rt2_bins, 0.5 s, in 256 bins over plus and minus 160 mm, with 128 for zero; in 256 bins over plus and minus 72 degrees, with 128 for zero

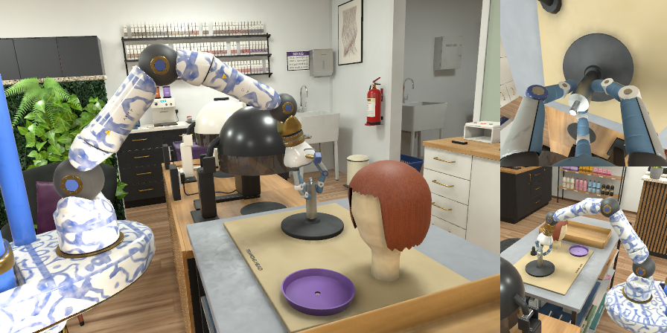R 583 -285 124, 26 -14 -96, -65 70 -28, 29, tips 0 -21 146, 18 12 146, -22 12 147. Base. Camera -163 -903 433, 63 74 -23, 75 -66 -6

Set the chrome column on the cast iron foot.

0 129 131 130 140 150 166 162 128 118 128 135 132 129 122 132 128 128 128 128
